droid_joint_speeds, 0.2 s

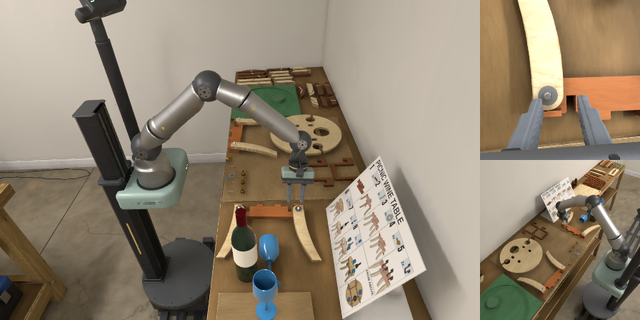R joints 6 43 -3 86 -19 54 -88, 606 -150 81, -8 -29 -95, -100 -1 8, 36. Torso joints 540. Base. Camera 501 -976 929, -8 78 -62, 100 4 -8

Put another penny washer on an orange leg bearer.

[0.18, -0.48, 0.28, 0.89, -0.21, -0.47, -0.82, 0.67, 0.000, 0.000, 0.000, 0.00]
